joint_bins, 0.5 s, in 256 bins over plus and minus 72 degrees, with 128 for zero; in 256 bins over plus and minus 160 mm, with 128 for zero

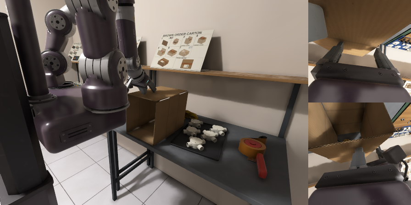R joints -26 -10 43 134 4 -33 10, 369 -45 282, 66 29 -70, -27 95 14, 0. L joints -34 16 23 119 53 -27 -22, 461 16 273, 68 -2 -73, -1 100 -4, 94. Torso joints 800. Base. Camera -171 -557 456, 74 60 -30, 64 -77 2

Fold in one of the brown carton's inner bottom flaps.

131 149 140 114 124 109 130 0 128 128 128 128 129 128 127 255 127 128 128 128
